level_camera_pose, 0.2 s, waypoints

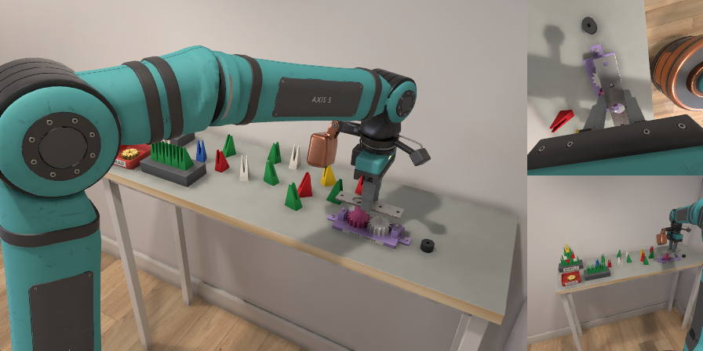R 213 498 720, -1 100 0, -52 -1 -86, 31. Camera 587, 0 52 86, 100 1 0
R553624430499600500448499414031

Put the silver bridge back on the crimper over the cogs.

R556627434500600500449500414021
